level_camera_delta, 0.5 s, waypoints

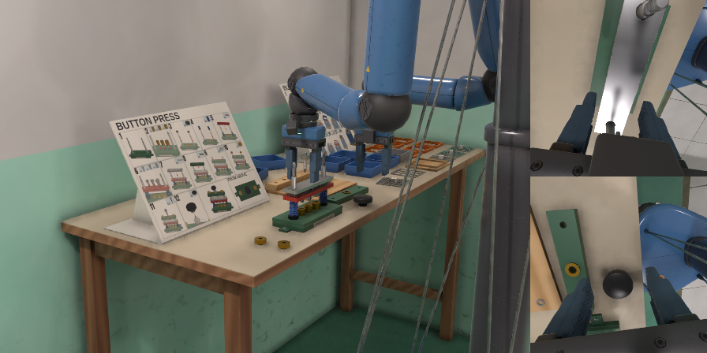R 291 407 1692, 0 100 0, 85 0 -53, 62. L 92 381 1514, 0 100 0, 85 0 -53, 52. Base. Camera 502, 0 25 97, 100 0 0

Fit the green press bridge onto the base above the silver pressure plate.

R445544535500511500497 L427494409500446500500 B500500500
